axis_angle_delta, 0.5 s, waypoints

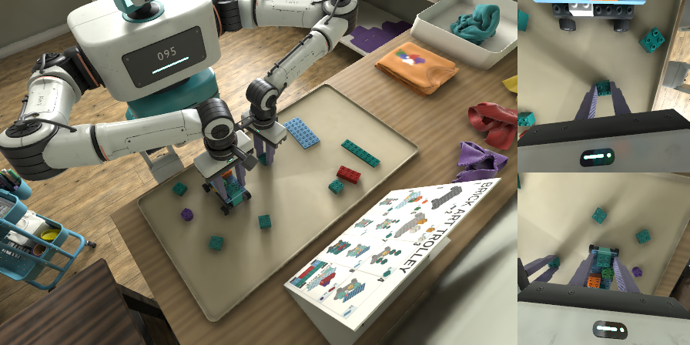R 436 -20 106, 0 0 -100, 8 -100 0, 48. L 357 138 25, 0 0 -100, -97 -24 0, 30. Base. Camera 804 -149 761, -47 27 -84, 56 83 -5

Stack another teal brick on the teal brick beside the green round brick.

right position: -0.6 -0.5 2.0; rotation: 0.15 0.06 0.99 0.7
left position: 0.0 0.0 0.0; rotation: -0.26 -0.57 -0.78 0.1; gripper: 0.0
base: 0.0 0.0 0.0
